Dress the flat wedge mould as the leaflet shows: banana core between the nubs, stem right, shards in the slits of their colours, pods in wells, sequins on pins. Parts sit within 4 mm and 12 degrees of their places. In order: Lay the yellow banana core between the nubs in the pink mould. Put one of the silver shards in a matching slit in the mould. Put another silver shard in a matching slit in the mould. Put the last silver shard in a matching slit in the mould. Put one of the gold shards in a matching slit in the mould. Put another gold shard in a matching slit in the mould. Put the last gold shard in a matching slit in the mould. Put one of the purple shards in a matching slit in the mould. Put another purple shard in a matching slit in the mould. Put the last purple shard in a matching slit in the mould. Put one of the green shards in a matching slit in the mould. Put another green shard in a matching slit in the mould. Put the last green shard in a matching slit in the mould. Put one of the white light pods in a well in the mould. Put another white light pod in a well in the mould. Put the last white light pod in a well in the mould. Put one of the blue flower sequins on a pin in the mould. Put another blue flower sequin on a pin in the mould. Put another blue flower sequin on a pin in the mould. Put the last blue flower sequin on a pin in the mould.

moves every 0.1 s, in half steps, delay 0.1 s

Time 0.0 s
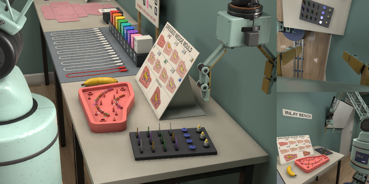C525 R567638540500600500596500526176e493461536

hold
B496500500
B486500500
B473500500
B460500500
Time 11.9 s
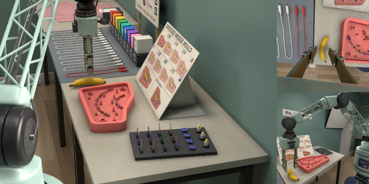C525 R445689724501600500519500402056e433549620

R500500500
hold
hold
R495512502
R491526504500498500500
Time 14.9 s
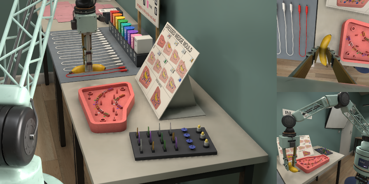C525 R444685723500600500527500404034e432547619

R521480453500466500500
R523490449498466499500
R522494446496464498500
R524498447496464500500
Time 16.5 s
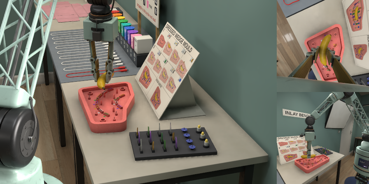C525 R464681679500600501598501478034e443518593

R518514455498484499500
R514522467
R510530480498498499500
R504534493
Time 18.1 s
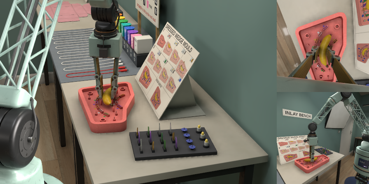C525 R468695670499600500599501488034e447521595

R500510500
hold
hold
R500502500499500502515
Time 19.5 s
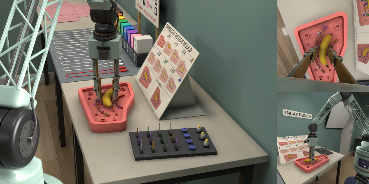C525 R468695670500600500599500488048e447521595

R517424479500496500466
R536436455499494502500
R552460432499492502500
R565482419499490502500
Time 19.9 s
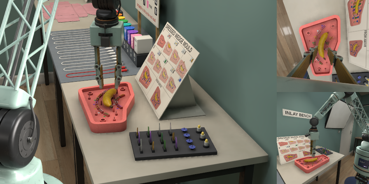C525 R471680665500600501600500491046e447512585

R567494415497490501500
R568500413496492498500
R568500413496492498500
R567500411496490498500
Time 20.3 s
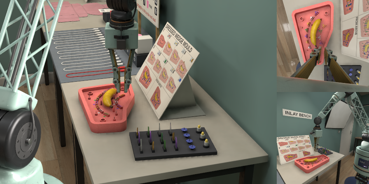C525 R484678649499600501600501497014e455505573

R570502414496490498500
R568500413496492498500
R568500413496492498500
R568502413496490498500
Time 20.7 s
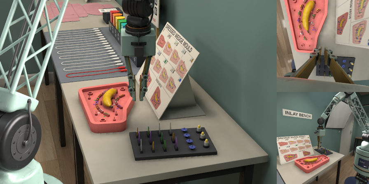C525 R500678628499600501600501505014e464501563

R567502415496492498500
R558510424496494498500
R547520441496496498500
R527530464
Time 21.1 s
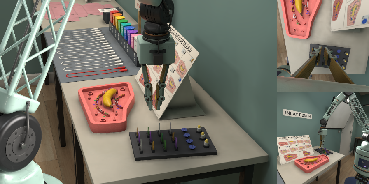C525 R514678610499600502599501511014e472499554

R512532486
R504522497
hold
hold
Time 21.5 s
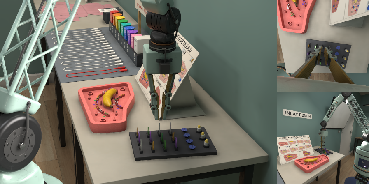C525 R518684606499600501599501512014e477501555

hold
R499516497
R499532497
R501540498
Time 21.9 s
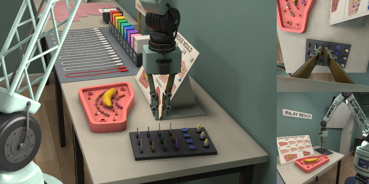C525 R518685605500600500599500512014e477502555

R498536499
R498532499
R500530500
R500518500
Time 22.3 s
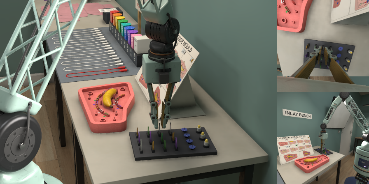C525 R517693605499600500599501512014e480506560

hold
hold
R502500501501498498486
hold
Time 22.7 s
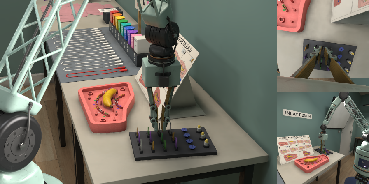C525 R517696605500600500599500512014e481508561

R500500500500500500500
hold
hold
hold
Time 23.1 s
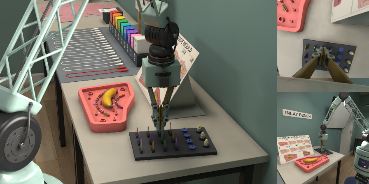C525 R518696605500600500599500512001e481508561

hold
hold
R500478500
R497454501
R490428506500494500500
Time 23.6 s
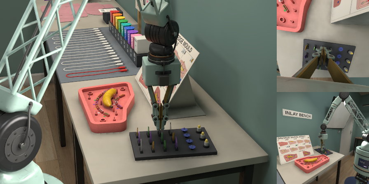C525 R517693605500600500599500512001e481507560

R479420516499488502500
R454428533497484501500
R435450550497482501500
R420474561499482502500
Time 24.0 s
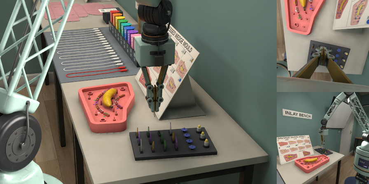C525 R512678609500600501598499520001e470498553

R415486563501482503500
R412496563501482503500
R413500562501482503500
R412502563503480504500
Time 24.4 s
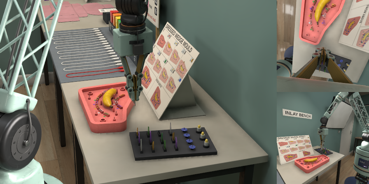C525 R493674623502600499594499534001e458497559

R412502563503480504500
R414502564502482505500
R415504563502484505500
R424512554503486504500
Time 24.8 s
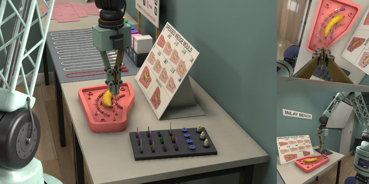C525 R474674637501600499588499547001e448498566

R437520545503490504500
R463526529
R485526513
R496520503
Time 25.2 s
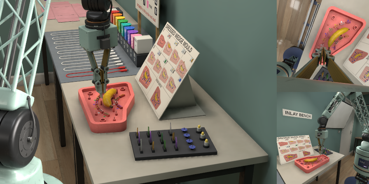C525 R463678645501600499585500552001e442502573

R498512499
hold
hold
hold
R500516500
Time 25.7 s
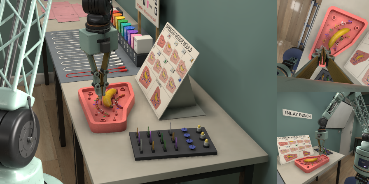C525 R463680645500600500586500552001e443503575

R500530500
R502542501
R500540500
R500534500
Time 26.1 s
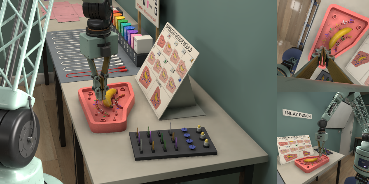C525 R463685645500600500586501552001e444506579

R498522499
R500514500
R500512500
R500512500
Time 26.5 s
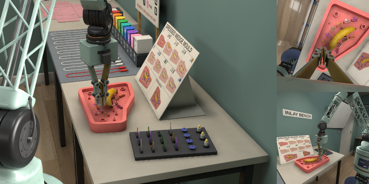C525 R463692645500600500586500552001e445509582

R500510500
hold
hold
hold
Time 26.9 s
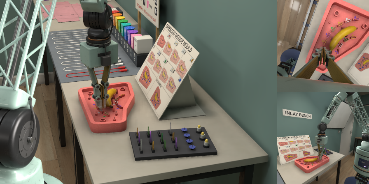C525 R463693645500600500586500552001e445510583

hold
R499502502
hold
hold
R500500500
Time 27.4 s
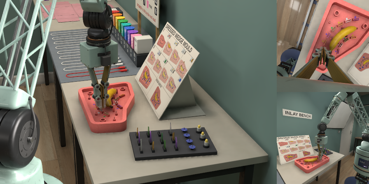C525 R463693645500600500586500552001e445510583

hold
hold
hold
R500500500500500500514
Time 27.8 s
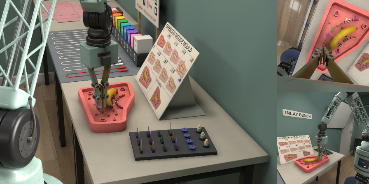C525 R463693645500600500586500552001e445510583

R500500500500500500508
hold
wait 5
R501500498
hold
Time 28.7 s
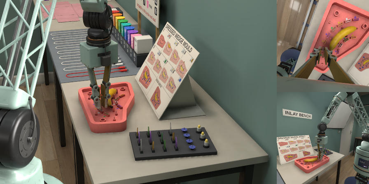C525 R463693645500600500586500552014e445510583

hold
hold
R499480502
R501460503
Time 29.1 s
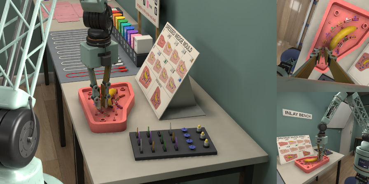C525 R463693645500600500586500552014e445510583

R506442496500504500500
R519440489500508500500
R545450473500510500500
R570472459497514501500
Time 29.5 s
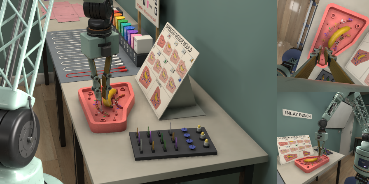C525 R464684645500600501587500550014e444504575

R583490450497516501500
R587498447498518499500
R589500446498518499500
R589502446498518499500
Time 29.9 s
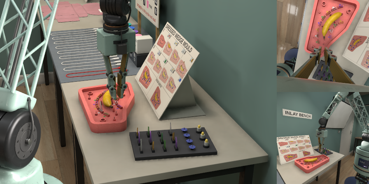C525 R481678634499600501592500539014e453500567

R590500445499518497500
R589500444497518496500
R589500446497516496500
R589502448497516496500
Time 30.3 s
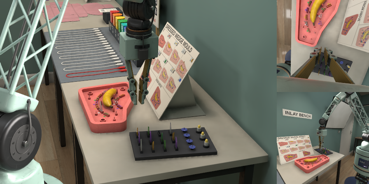C525 R498678624499600501596501528014e464500561

R589502446497518496500
R587508447497518496500
R572522455
R554536469
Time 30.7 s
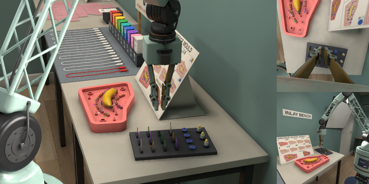C525 R520679611498600501599501514014e475501554

R530542484
R513534493
R501518498
hold
